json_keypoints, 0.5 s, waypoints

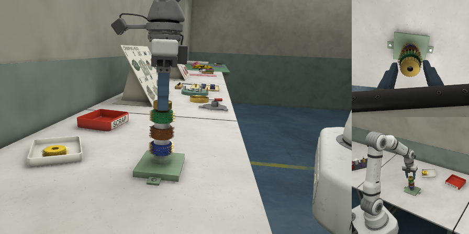R 468 147 147, -1 0 -100, 53 -85 -1, 49. Camera 196 607 254, 45 -86 -25, -88 -47 4
{"arm": {"points": [468.7, 146.6, 267.4, 449.7, 176.3, 147.6, 486.1, 117.7, 147.1]}}

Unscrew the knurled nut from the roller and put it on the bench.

{"arm": {"points": [467.8, 147.0, 267.8, 461.4, 156.7, 147.8, 472.9, 138.1, 147.7]}}
